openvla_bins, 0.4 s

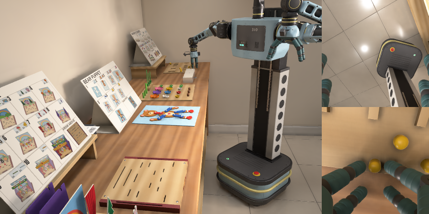R 298 -360 2339, 10 93 36, 2 -36 93, 21, tips 19 -19 131, 19 18 131, -19 18 131, -19 -19 131. L 546 -221 1158, 7 93 36, -77 -19 62, 112, tips 19 66 131, 19 -66 131, -19 -66 131, -19 66 131. Base. Camera 1343, -7 -93 -37

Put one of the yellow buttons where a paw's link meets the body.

129 128 127 128 128 128 25 128 132 128 128 124 128 128 124 128 128 132 128 128 128 128 128 128 128 255 128 128 128 128 128 128 128 128 128 128 128 128 128 128 128
